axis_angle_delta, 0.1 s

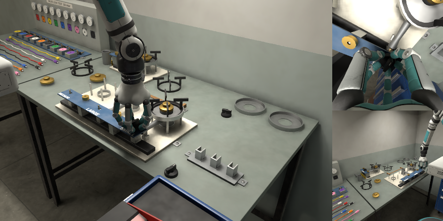R 425 -231 83, -1 -2 -100, -41 -91 2, 34, tips 0 -25 146, 23 -8 146, 15 20 146, -14 21 146, -24 -7 146. Base. Camera -88 -809 589, 65 56 -51, 66 -75 0

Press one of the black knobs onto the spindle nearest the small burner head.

position: -0.1 0.1 -1.1; rotation: 0.09 0.95 -0.30 0.1; gripper: 1.9; thumb: -0.1 0.8 -0.3; index: -1.0 0.3 -0.4; middle: -0.7 -1.0 -0.5; ring: 0.6 -0.9 -0.4; little: 1.1 0.3 -0.4
